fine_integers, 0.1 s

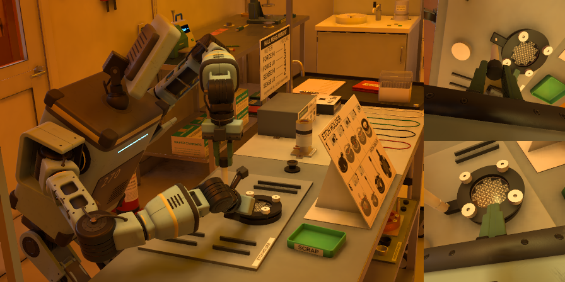R 572 -44 55, 10 82 -56, 99 -11 1, 0. L 478 -1 173, 0 -1 -100, 98 22 0, 25. Base. Camera 1175 -1488 832, -42 84 -34, 90 43 -5
57234,-4403,5519,-17359,-15575,-9349,0,47798,-93,17287,19639,24449,-39,2523,0,0,0

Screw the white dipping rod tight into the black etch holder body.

57183,-4392,4731,-17485,-15634,-9138,0,47862,-34,17223,19629,24450,-85,1934,7,-3,0
